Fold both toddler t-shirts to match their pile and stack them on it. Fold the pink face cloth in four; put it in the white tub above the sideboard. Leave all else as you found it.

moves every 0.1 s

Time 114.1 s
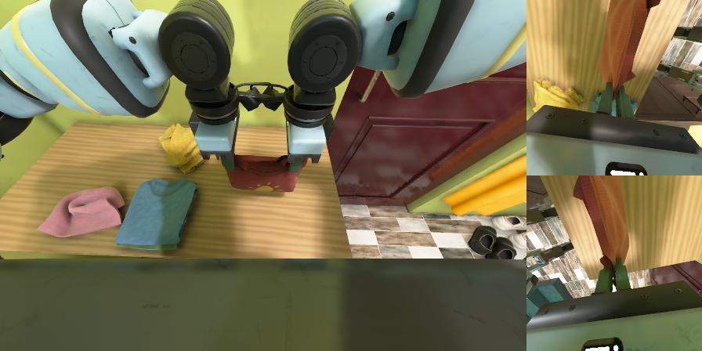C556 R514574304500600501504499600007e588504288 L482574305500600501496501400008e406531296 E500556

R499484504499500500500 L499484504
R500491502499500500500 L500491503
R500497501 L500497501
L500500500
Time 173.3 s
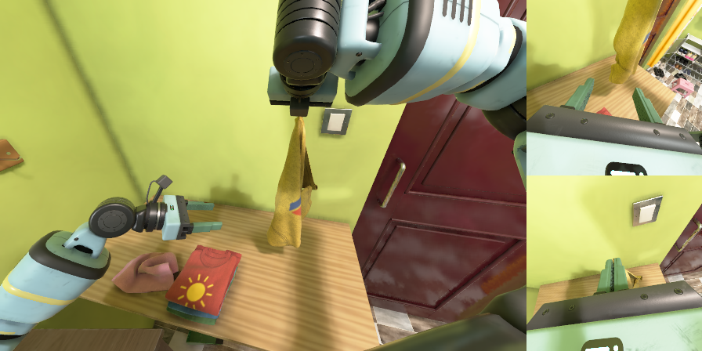C533 R520526355516557580598500480003e587509304 L467591336580543542547500412070e384600254 E488533

R499501499499493496500
R500501499498492496500
R500501499497491496500
R500501499498490495500
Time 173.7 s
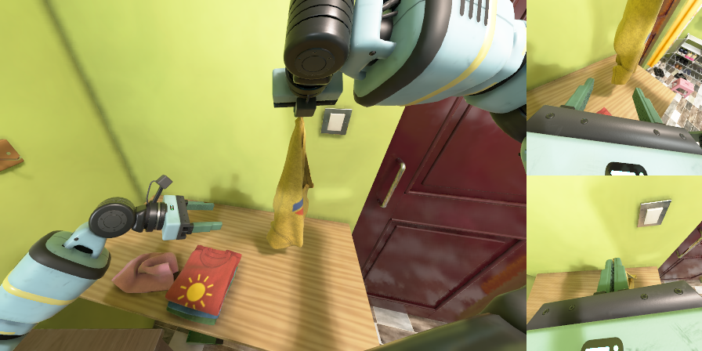C533 R520526354510559580599493493003e590510303 L467591336580543542547501412070e384600254 E488533

R499501499498490495500
R499501499498490494500
R499501499497489494500
R500501499497489494500
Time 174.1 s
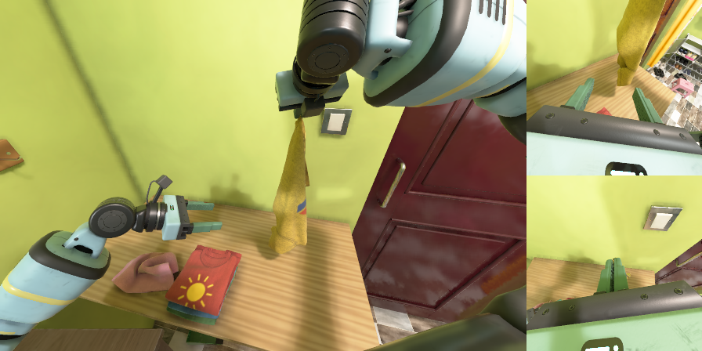C533 R520527354503561579598485509003e593511303 L467591336580543542547500412070e384600254 E488533

R500501498497488494500
R500502498497488494500e508501496
R500501499497487494500
R500501498497487493500
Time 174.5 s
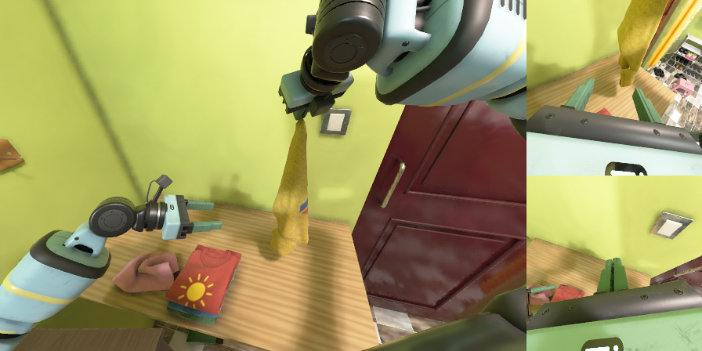C533 R519527354494564576593476527003e597512302 L467591336580543542547501412070e384600254 E488533

R500502498497487493500
R499502499497486493500
R499502499497485492500
R500502498497485492500
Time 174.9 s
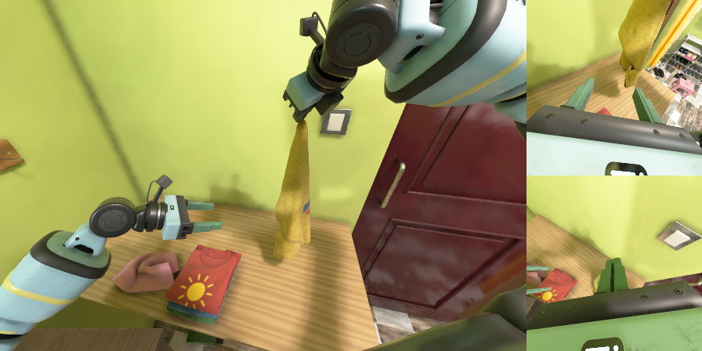C533 R519528353486569571582468547003e599514301 L467591336580543542547500412070e384600254 E488533

R500502498497486492500
R500502499498485492500
R499502499500485491500
R500502498501484491500e505501497
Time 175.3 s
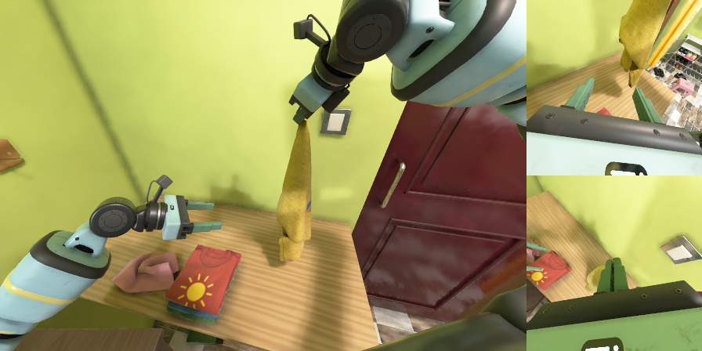C533 R519529352480572566565459564003e601516301 L467591336580543542547500412070e384600254 E488533

R500502498500484491500
R500502498500484492500
R499504498500484491500
R499503499500483491500
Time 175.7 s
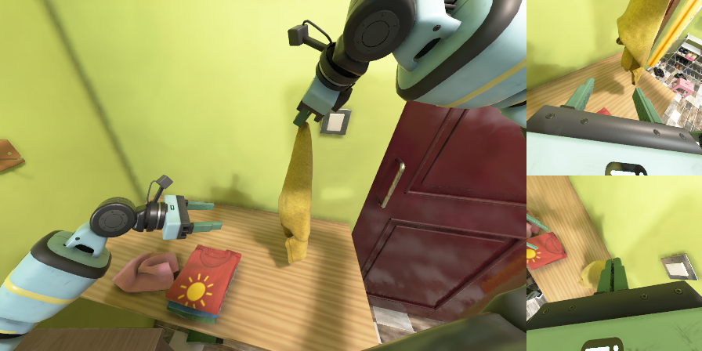C533 R519531352474575561542452577003e603517301 L467591336580543542547500412070e384600254 E488533

R500502499500483491500
R500502498500484491500
R500502498501484491500
R499503498501483491500
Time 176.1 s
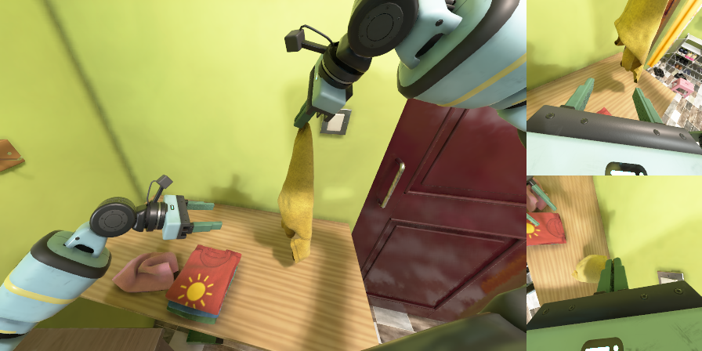C533 R519532351470578555515447584003e604519301 L467591336580543542547501412070e384600254 E488533

R499503499500483490500
R500502498500483490500e498498500
R500501498501484491500
R500501498502484492500
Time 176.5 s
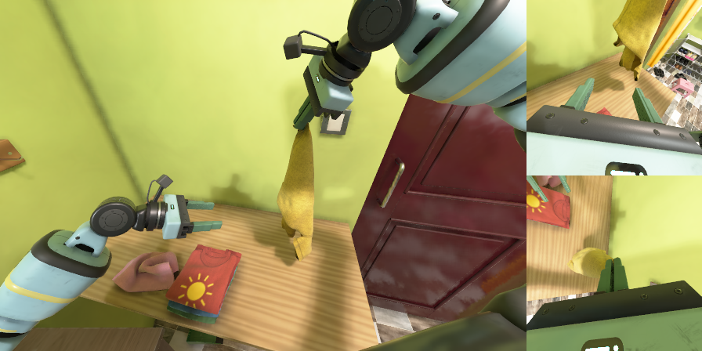C533 R519533351468582548487446583003e603519302 L467591337580543542547501412070e384600255 E488533

R499503498502483491500
R499501498502483492500
R499501497502483492500
R500501497502483492500
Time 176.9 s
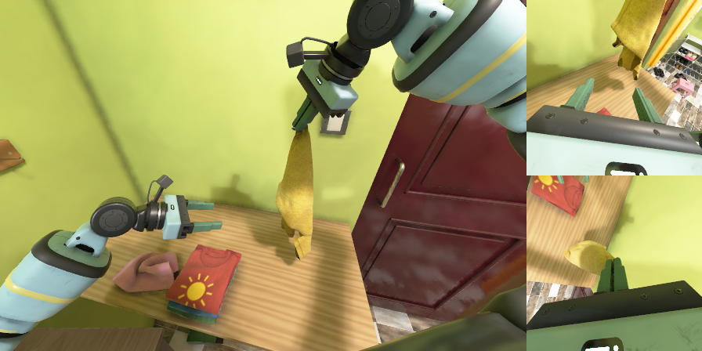C533 R518533350467584542460447574003e603520303 L467591336580543542547500412070e384600254 E488533

R500501498502484492500
R499501498502484493500
R499501498503484493500
R500501498503485493500e498497500
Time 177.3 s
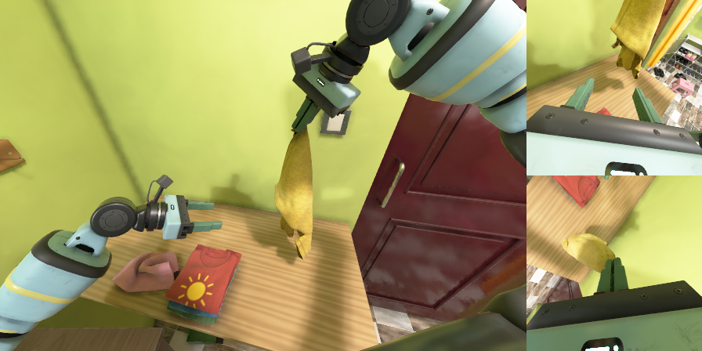C533 R518534349467586538438450560003e602521304 L467591336580543542547500412070e384600254 E488533

R500500498502485493500
R500500499502485493500
R500500499502486493500
R500500500503486494500
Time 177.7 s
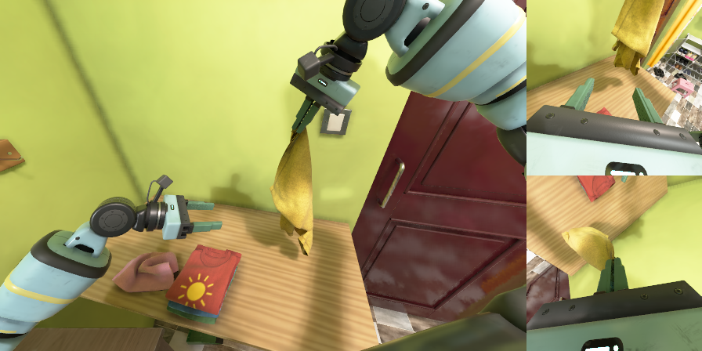C533 R518534348468589534422456543003e600520304 L467591336580543542547501412070e384600254 E488533

R500499500503485495500
R500500500503486495500
R500500500504487495500
R500500500504487495500
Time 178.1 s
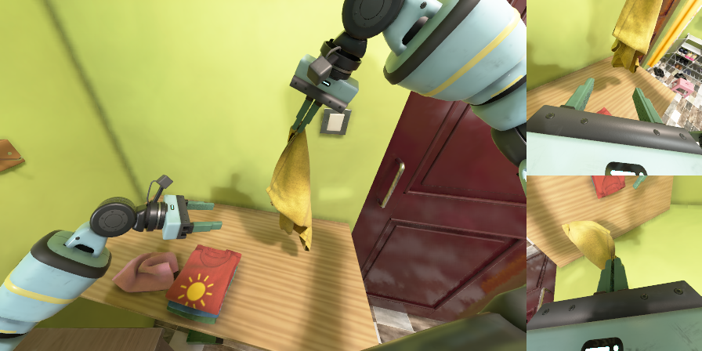C533 R518534348468589532411460524003e599521305 L467591336580543542547501412070e384600254 E488533

R500500500503487495500
R500500500502487495500
R500500500503488496500e499498500
R500500500503489496500
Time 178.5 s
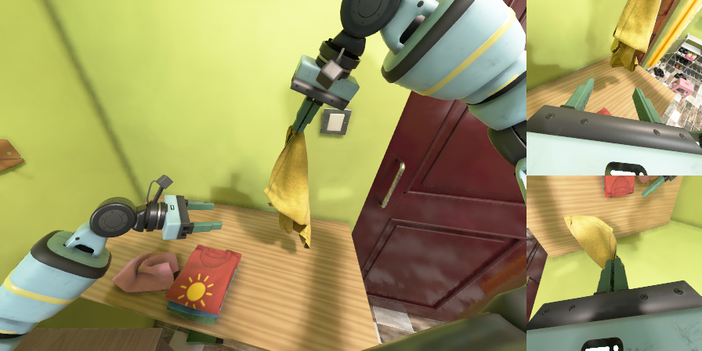C533 R518534348468590530407465507003e599521305 L467591336580543542547500412070e384600254 E488533

R500500500503490496500
R500499500502490496500
R500500500502491497500
R500500500501495498500
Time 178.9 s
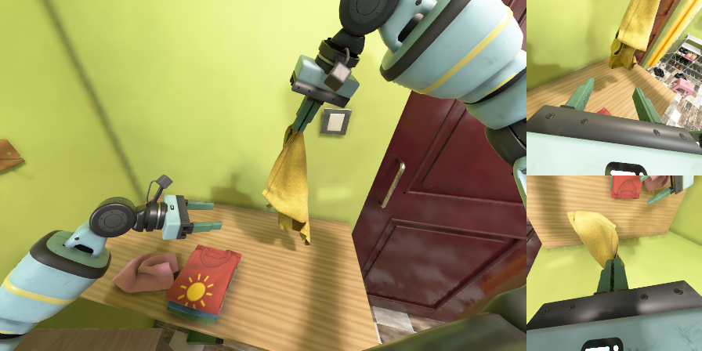C533 R518534348469591528405470492003e598521306 L467591336580543542547501412070e384600254 E488533

hold
hold
hold
hold
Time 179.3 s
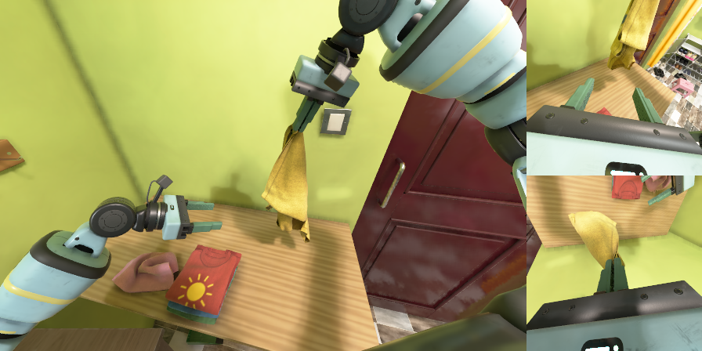C533 R518534348470591528405471491003e598521306 L467591336580543542547501412070e384600254 E488533

hold
hold
hold
hold
hold
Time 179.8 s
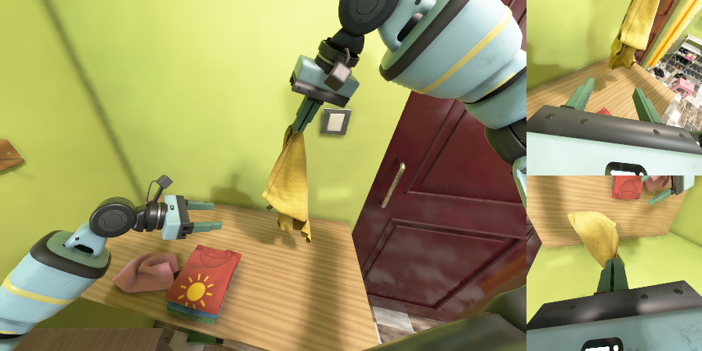C533 R518534348470591528405471491003e598521306 L467591336580543542547500412070e384600254 E488533

hold
hold
hold
hold
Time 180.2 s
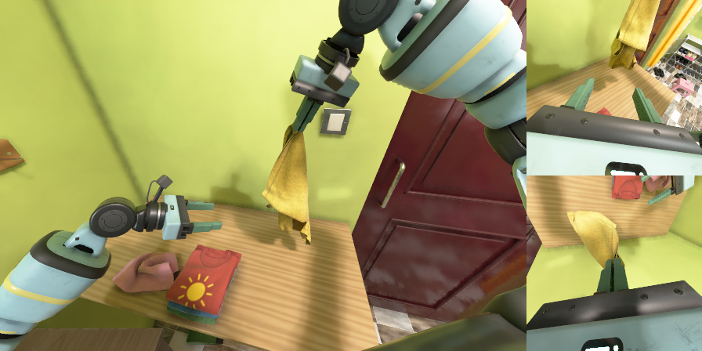C533 R518534348470591528405471491003e598521306 L467591336580543542547500412070e384600254 E488533

hold
hold
hold
hold
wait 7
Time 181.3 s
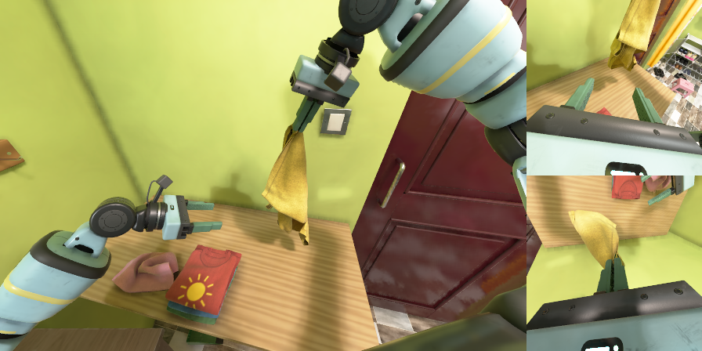C533 R518534348470591528405471491003e598521306 L467591336580543542547501412070e384600254 E488533

hold
hold
hold
hold
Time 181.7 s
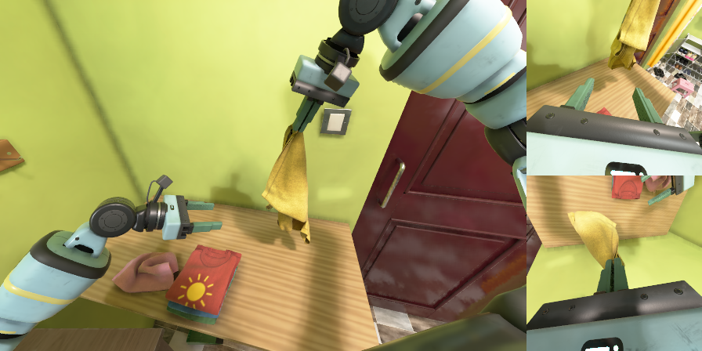C533 R518534348470591528405471491003e598521306 L467591336580543542547501412070e384600254 E488533

hold
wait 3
R500500500501497500500 L502498501500502499480
R500500500501494499500 L504496502500505499500
R500500500501493499500 L506495504500506499500
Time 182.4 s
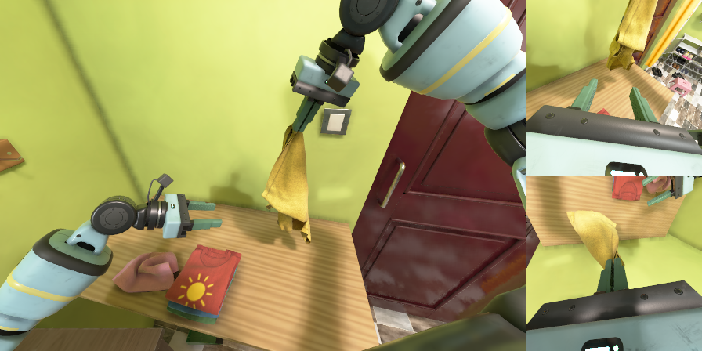C533 R518534348469591528405472487003e598521306 L468590336582542540544500410051e385599256 E488533

R500500500502493498500 L507495504500507499500
R500500500502492498500 L507495504500508499500
R500500500502491498500 L508494504500509499500
R500500500502490498500 L509493504501510498500
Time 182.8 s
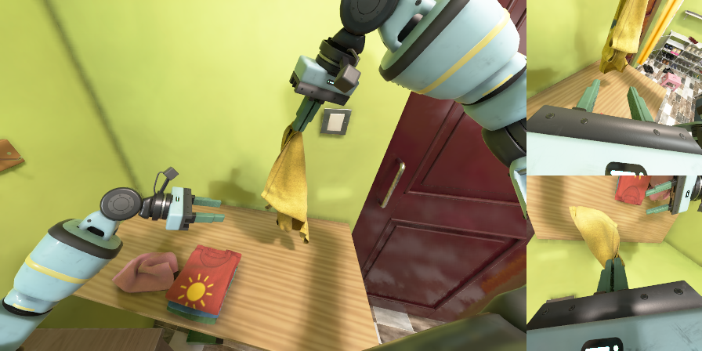C533 R518534348468591526407474475003e598522306 L471588338586541530533500406050e388598261 E488533

R500500500503490498500 L509492504501510498500
R500500500503490498500 L509492505500510499500
R500500500503489498500e501499499 L509492505500511499500
R500500500502489498500 L509493505500511498500
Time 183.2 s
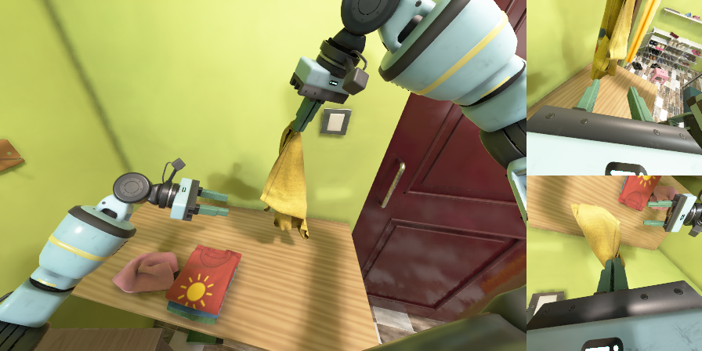C533 R518534348467591525411479460003e598522306 L475585340591538516517500402050e394596268 E488533

R501499500502490498500 L509493505500510498500
R500500500502490498500 L509493505500509499500
R500500500502491498500 L508493504501509499500
R500500500502491498500 L507494504501509499500
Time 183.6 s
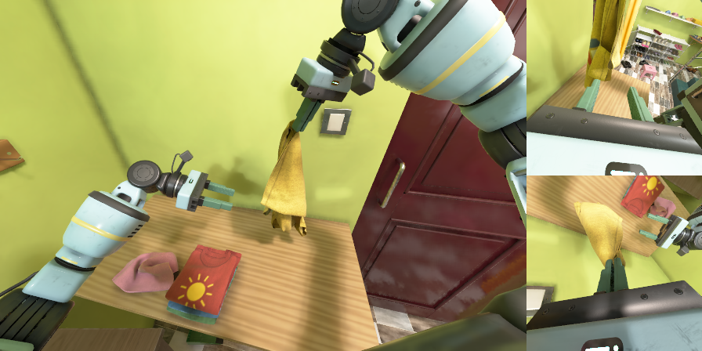C533 R518534348466591523417483447003e597523307 L479582342593536503503500400050e401592275 E488533

R500500500502492498500 L507494504500508499500
R500500500502493498500 L506495503500507499500
R500500500502494499500 L505496502500506499500
L503498501
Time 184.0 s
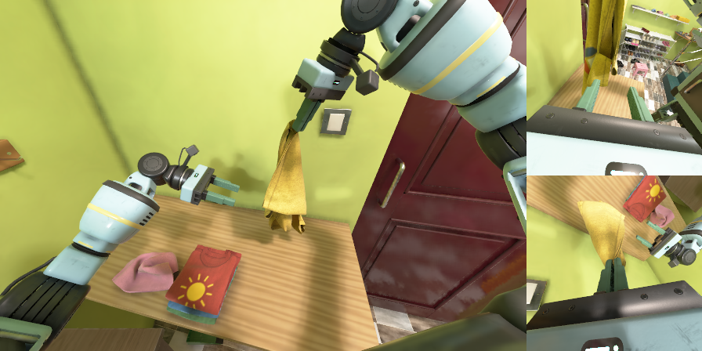C533 R518534348466591522423486438003e597523307 L481580344593535492492500400050e406589280 E488533

L501499501
hold
hold
hold
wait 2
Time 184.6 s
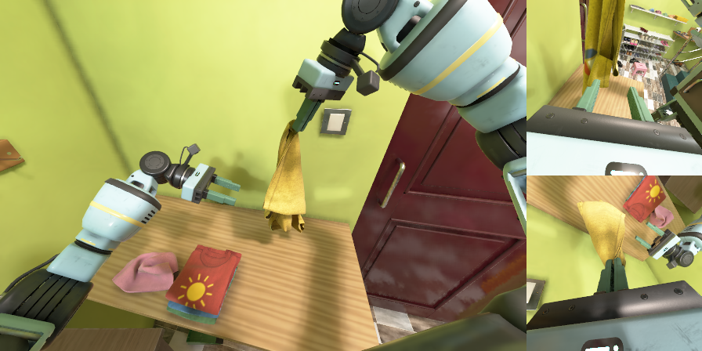C533 R518534348466591522423486438003e597523307 L482579344593535492491500400050e406588280 E488533

hold
hold
hold
hold
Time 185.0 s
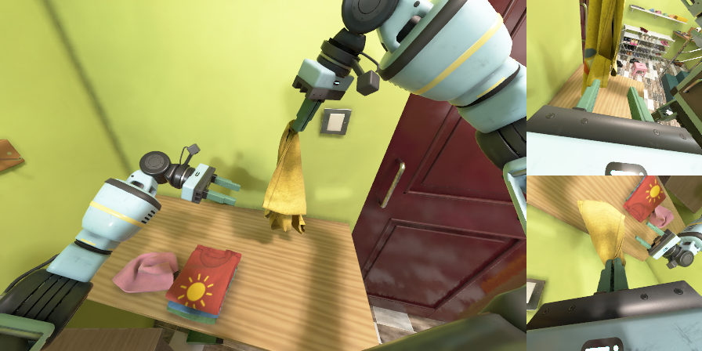C533 R518534348466591522423486438003e597523307 L482579344593535492491500400050e406588280 E488533

hold
hold
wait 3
L503502499500500500476
L507504499
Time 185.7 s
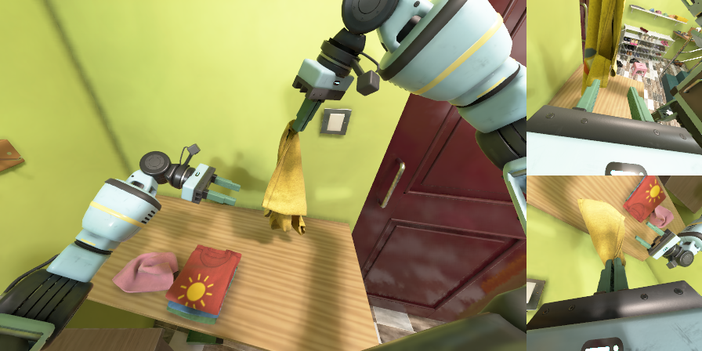C533 R518534348466591522423486438003e597523307 L482579344593535492491500400050e407588280 E488533

L510505499
L512505499
L513505499
L513505499
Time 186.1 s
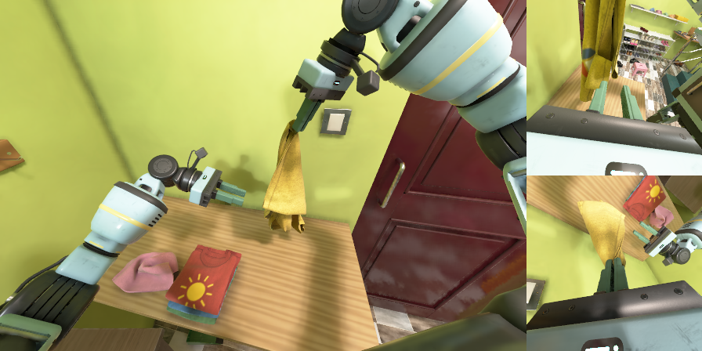C533 R518534348466591522423486438003e597523307 L487582343593535492491500400026e409590280 E488533

L514505499
L516506498
L517506498
L516505499500500499500e506501502
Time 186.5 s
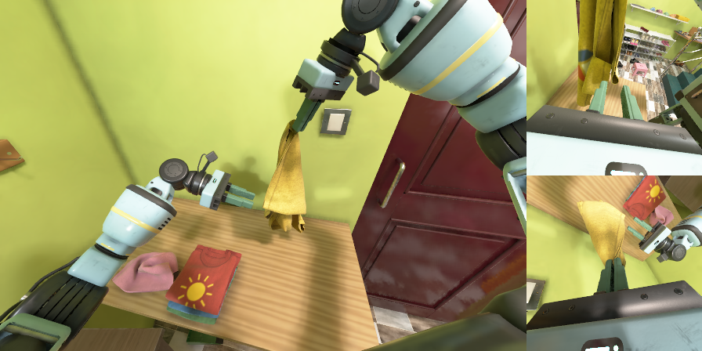C533 R518534348466591522423486438003e597523307 L494584343593535492491500400026e412591281 E488533

L516503499
L515503498
L514503498
L513502499
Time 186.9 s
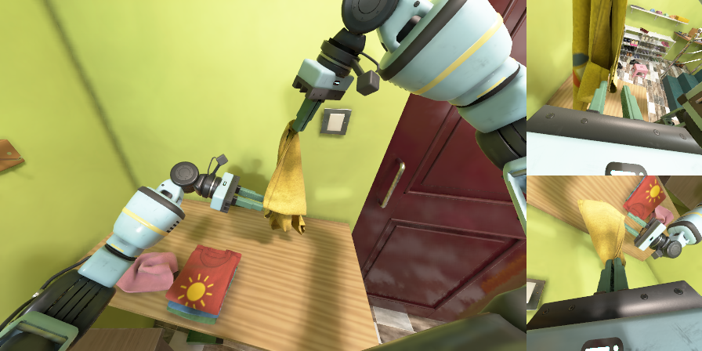C533 R518534348466591522423486438003e597523307 L500586342594534492491500400026e415592281 E488533

L511502499
L509502499
L506501499
hold
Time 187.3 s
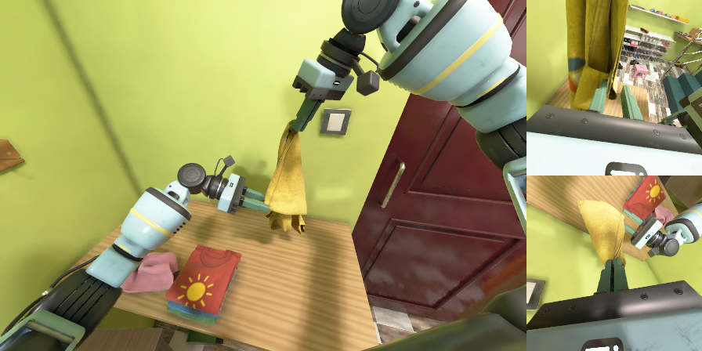C533 R518534348466591522423486438003e597523307 L504586342594534492491500400026e417592282 E488533

hold
hold
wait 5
L500500500500500500474
hold
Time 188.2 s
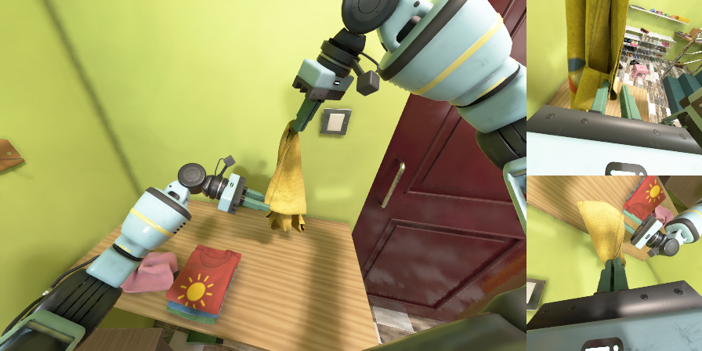C533 R518534348466591522423486438003e597523307 L504586342594534492491500400014e417592282 E488533

hold
hold
hold
hold
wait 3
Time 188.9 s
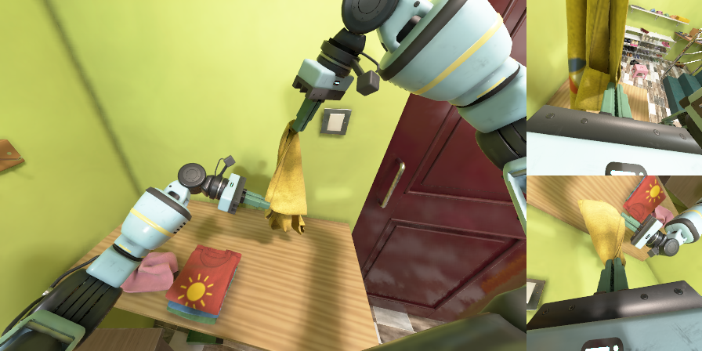C533 R518534348466591522423486438003e597523307 L504586342594534492491500400002e417592282 E488533

R500500500499502500500 L499498498500499501500
R500500500498505501500 L498496496500499502500
R500500501498507502500 L497495495500498503500
R500500501497507502500 L497494495500497503500
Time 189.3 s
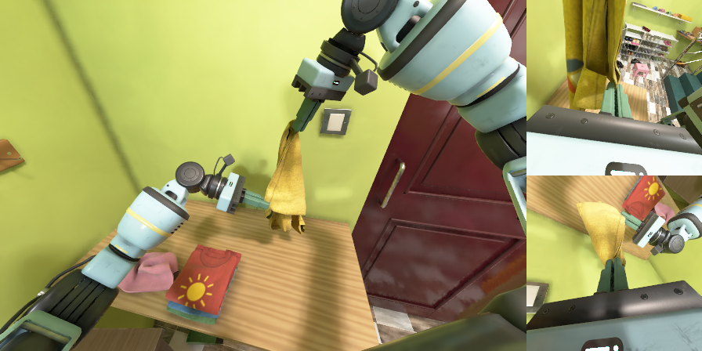C533 R518534348466591522419484443003e597523307 L503585340593536494493500400002e415592281 E488533

R500500501497507502500 L498494495500497503500
R500500502497508503500 L498494494500498503500
R500500502497509503500 L497493494500498503500
R500500502497510503500 L498493494500497503500
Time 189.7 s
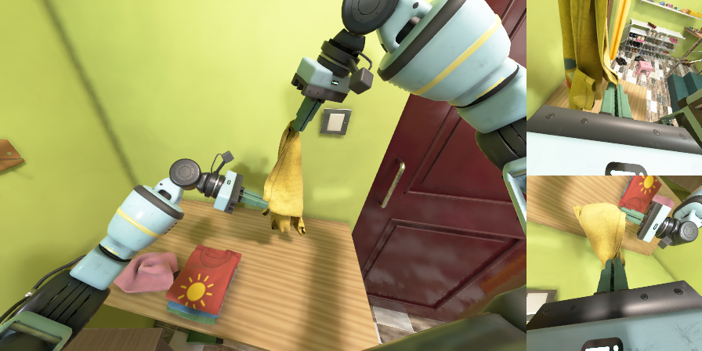C533 R518534349465591522414478454003e597524307 L502582338591541497497500400002e412591281 E488533

R499500502497510503500e501497498 L498492493500497504500
R500501502496510503500 L498492493500497504500
R500500502496511503500 L498491493500497504500
R500501502496511503500 L498492493500496504500
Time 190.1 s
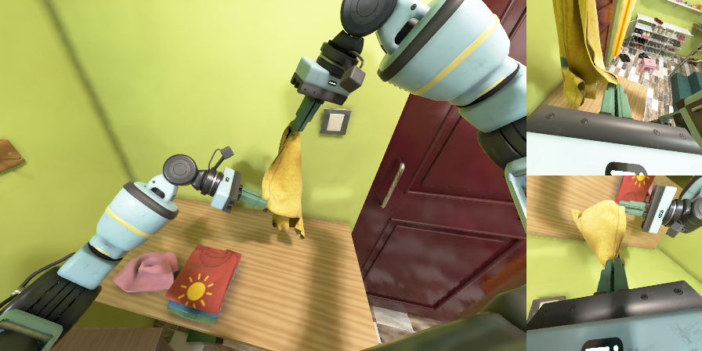C533 R518534350464591522409472469003e597523307 L502579335589546501502500400002e409589281 E488533

R500500502496512503500 L497490493500496504500
R500500503496512504500 L497490492500496504500
R499500503496512504500 L498490492499496505500
R499501503495512504500 L498490492499496505500
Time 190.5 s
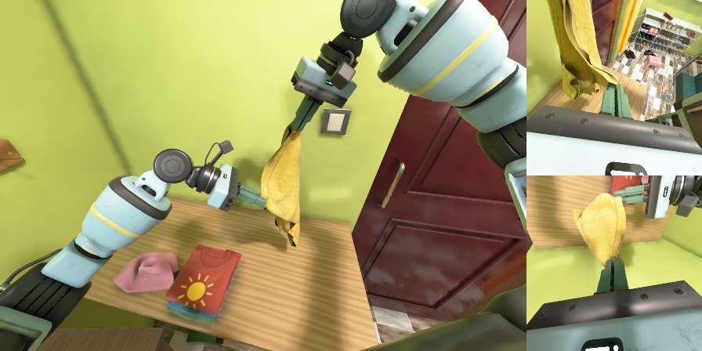C533 R518534351463590523407466487003e598523307 L501574332585551507508499400002e406585281 E488533

R499501503495513503500 L498489492500496505500
R500501503495513504500 L498488492500496505500
R499500503495514505500e502497498 L499488491499494504500
R500500503494516505500 L499488491497492504500
